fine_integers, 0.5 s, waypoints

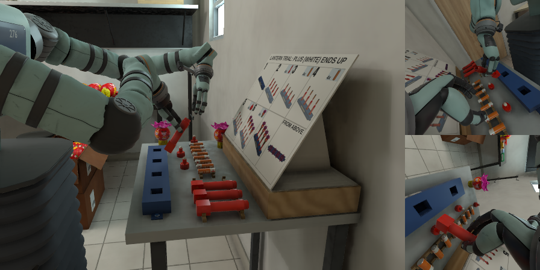R 459 161 899, 56 -21 -80, 12 98 -17, 18, tips 13 24 104, 18 55 105, 3 55 105. L 521 271 933, -24 -3 -97, -12 99 0, 39, tips 13 -14 104, 18 -66 105, 3 -66 105. Base. Camera 405 -629 1107, 14 95 -28, 99 -15 0
45907,16059,89875,830,25188,-2647,1807,1263,2412,10440,1821,5477,10520,331,5481,10483,52053,27134,93273,1720,-28909,214,3927,1300,-1375,10404,1776,-6555,10512,338,-6570,10478,0,0,0

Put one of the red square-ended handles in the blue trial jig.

39543,23404,91052,316,19288,-587,383,1376,3127,10249,1758,4971,10419,341,5280,10407,52066,27113,93255,1770,-28953,277,3981,1233,-1295,10386,1774,-6599,10508,341,-6646,10431,-14,-45,3
